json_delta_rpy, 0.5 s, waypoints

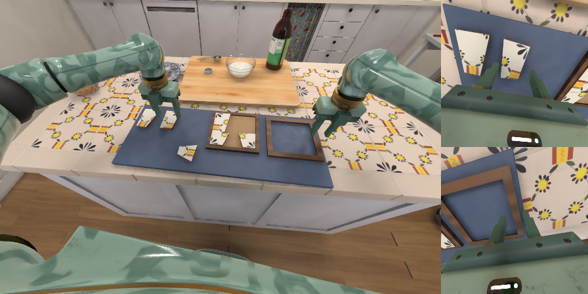R 541 -241 958, 0 0 -100, 6 -100 0, 36. L 533 278 954, 0 -1 -100, 2 -100 1, 64. Base. Head 11 54. Camera 137 14 1366, 57 11 -81, 18 -98 0

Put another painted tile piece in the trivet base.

{"right": {"position": {"x": 0.5, "y": -0.2, "z": -0.7}, "rotation": {"roll": 0.5, "pitch": 0.1, "yaw": 0.0}}, "left": {"position": {"x": -0.1, "y": 6.1, "z": -4.2}, "rotation": {"roll": 0.3, "pitch": 0.1, "yaw": 0.0}}, "base": {"forward": 0.2, "left": -0.5, "turn_left": 0.0}, "head": {"pan": -0.1, "tilt": -0.1}}
